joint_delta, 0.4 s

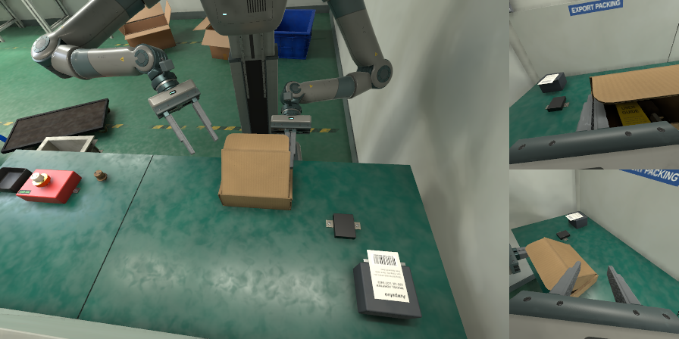R joints 61 54 -78 136 32 -58 53, 570 -117 1045, 62 47 -63, 61 -79 0, 64. L joints 18 36 -65 126 -36 -71 74, 565 128 923, 95 -9 -31, -9 -100 0, 2. Torso joints 808. Base. Camera 1003 78 1521, -58 -8 -81, -2 100 -8

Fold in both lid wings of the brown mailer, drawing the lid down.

R655396433336955575135512 L501500500501503500499498 B500500500
